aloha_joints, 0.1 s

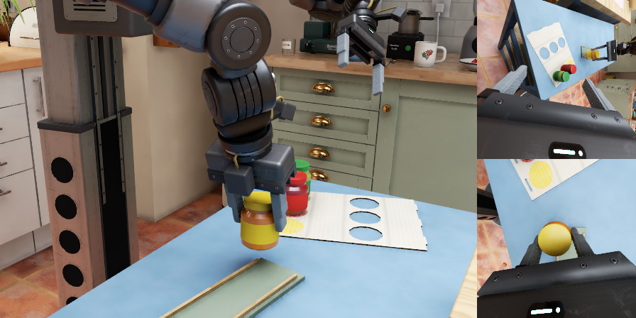R joints 81 63 -108 108 -52 1 48, 438 -351 82, 3 34 -94, 99 -10 0, 54. L joints 62 42 -62 115 -61 -5 123, 503 94 224, 16 -71 -69, -53 -65 55, 110. Torso joints 805. Base. Camera 655 -999 396, -34 89 -31, 93 36 1
[1.086, 0.726, -1.075, 1.999, -1.059, -0.085, 2.151, 1.00, 1.410, 1.099, -1.876, 1.890, -0.904, 0.021, 0.836, 0.50, 0.805, 0.000, 0.000, 0.000]

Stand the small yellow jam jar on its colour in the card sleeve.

[1.082, 0.728, -1.076, 1.998, -1.055, -0.086, 2.146, 1.00, 1.400, 0.988, -1.878, 1.963, -0.885, -0.070, 0.991, 0.39, 0.806, 0.000, 0.000, 0.000]
